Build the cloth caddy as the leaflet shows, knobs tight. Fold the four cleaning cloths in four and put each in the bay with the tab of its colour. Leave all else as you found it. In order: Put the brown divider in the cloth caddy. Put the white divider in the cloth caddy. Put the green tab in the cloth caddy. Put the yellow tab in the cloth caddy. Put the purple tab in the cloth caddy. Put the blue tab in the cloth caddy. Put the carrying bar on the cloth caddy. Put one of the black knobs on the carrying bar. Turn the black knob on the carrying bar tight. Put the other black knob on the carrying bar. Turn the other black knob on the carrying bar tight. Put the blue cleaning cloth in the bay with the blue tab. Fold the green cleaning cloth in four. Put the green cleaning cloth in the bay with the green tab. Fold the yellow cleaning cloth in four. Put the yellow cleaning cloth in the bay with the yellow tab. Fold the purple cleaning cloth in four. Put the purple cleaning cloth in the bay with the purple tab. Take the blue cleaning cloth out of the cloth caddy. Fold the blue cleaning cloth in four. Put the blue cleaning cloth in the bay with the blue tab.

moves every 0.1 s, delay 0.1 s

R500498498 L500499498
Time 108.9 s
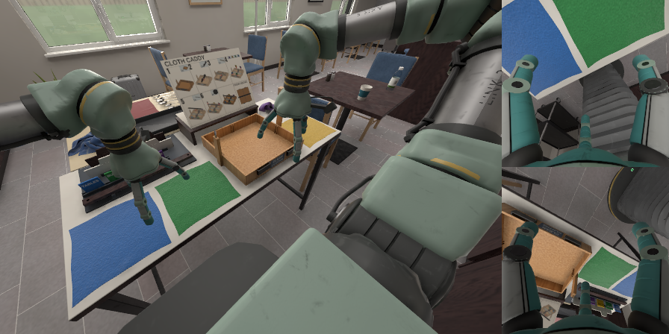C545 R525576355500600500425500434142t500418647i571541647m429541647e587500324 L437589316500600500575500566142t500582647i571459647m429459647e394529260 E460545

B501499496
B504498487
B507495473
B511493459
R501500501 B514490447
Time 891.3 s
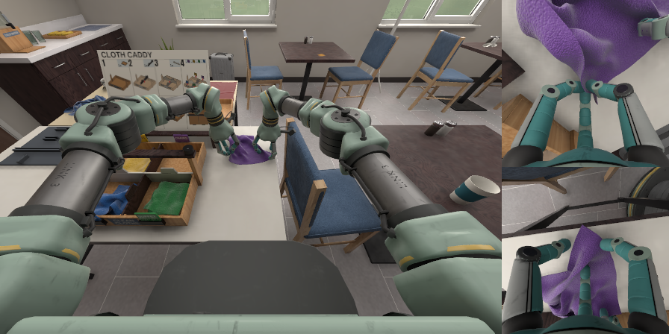C548 R519632390500600500439500421051t500466647i529517647m471517647e552560328 L478625385521598500598479501000t500509644i505495643m494496643e428555325 E500548

hold
hold
hold
Rt500503500i497498500m504498499
Rt500506498i493496498m508496497
Rt500503499i497498499m504498499
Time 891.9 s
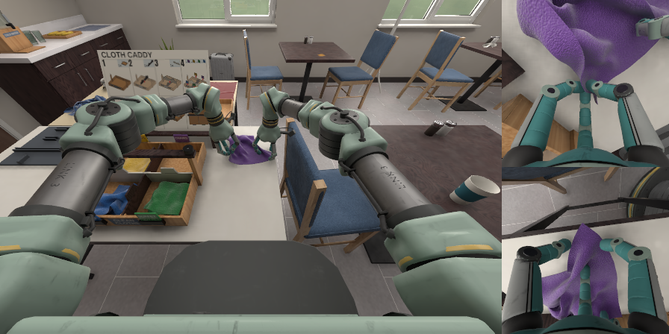C548 R519632390500600500439500421045t500469646i527516646m474515646e552560328 L478625385521598500598479501000t500509644i505495643m494496643e428555326 E500548

R500499497t500508498i490494497m511494497
Rt500500501i499499500m500500501
Rt500507498i491494497m509495497
Rt500499501i501501501m499501501
Rt500505499i494497499m507496498
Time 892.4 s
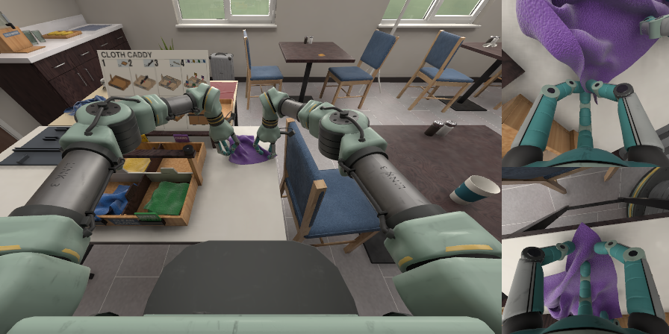C548 R518633390500600500439500421028t500476645i519511644m482510644e551560328 L478625385521598500598479501000t500509644i505495643m494496643e428555325 E500548

Rt500497502i505503503m494503503
hold
Rt500499501i501501501m499501501
Rt500504499i495497498m506496498
Rt500510496i488493495m514492494
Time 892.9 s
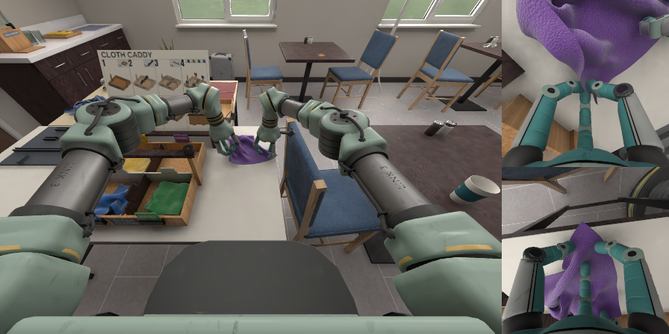C548 R518632390500600500439500421031t500475646i520512646m481511646e551560328 L478625385521598500598479501000t500509644i505495643m494496643e428555325 E500548

Rt500515494i482489491m519489490
Rt500516493i481489489m519489489
R501498496t500510496i488493494m512493494
Rt500506499i494496498m506496498
Rt500504500i496498500m503498500
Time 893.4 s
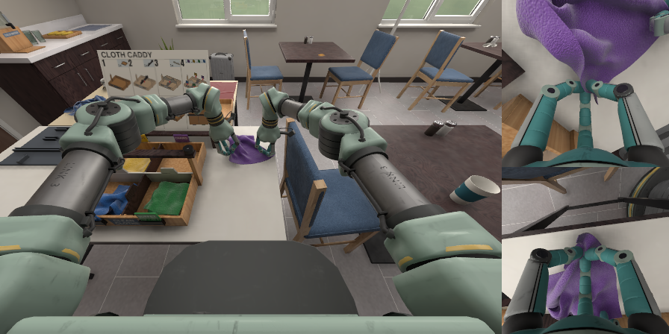C548 R518633390500600500439500421001t500487642i506504640m495503640e552560328 L478625385521598500598479501000t500509644i505495643m494496643e428555325 E500548

Rt500502500i499500501m501500501
Rt500501501i501500502m499500502
Rt500500501i501501501m499501501
Rt500498501i504502502m495503502
Rt500497502i506504503m493504504
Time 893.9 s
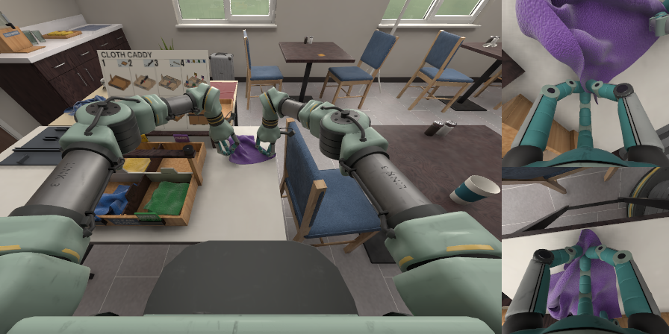C548 R519632390500600500439500421004t500487644i508505643m493504643e552560328 L478625385521598500598479501000t500509644i505495643m494496643e428555325 E500548

R500499497t500496502i507504504m492504504
Rt500499500i501501501m499501501
Rt500506497i492496496m508496496
Rt500510495i486492492m514492492
Rt500510496i487492493m513492493
